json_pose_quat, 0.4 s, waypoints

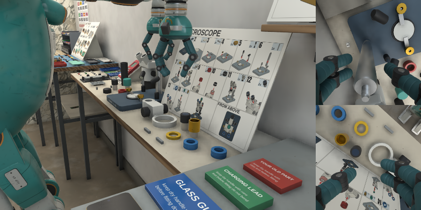R 420 -306 174, -1 0 -100, -64 77 0, 34, tips 0 -26 145, 12 25 147, -12 25 147. L 534 -8 176, -1 1 -100, -92 39 1, 44, tips 0 31 145, 12 -31 146, -12 -30 147. Base. Camera 34 -898 305, 46 83 -31, 87 -49 0
{"right": {"position": [0.420, -0.306, 0.174], "rotation": [0.004, 0.342, -0.940, 0.001], "gripper": 0.034, "thumb": [0.000, -0.026, 0.145], "index": [0.012, 0.025, 0.147], "middle": [-0.012, 0.025, 0.147]}, "left": {"position": [0.534, -0.008, 0.176], "rotation": [0.000, 0.552, -0.834, -0.005], "gripper": 0.044, "thumb": [0.000, 0.031, 0.145], "index": [0.012, -0.031, 0.146], "middle": [-0.012, -0.030, 0.147]}, "base": [0.000, 0.000, 0.000]}

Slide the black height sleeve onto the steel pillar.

{"left": {"position": [0.534, 0.001, 0.241], "rotation": [0.006, 0.567, -0.824, 0.003], "gripper": 0.054, "thumb": [0.000, 0.036, 0.145], "index": [0.012, -0.035, 0.146], "middle": [-0.012, -0.035, 0.147]}}
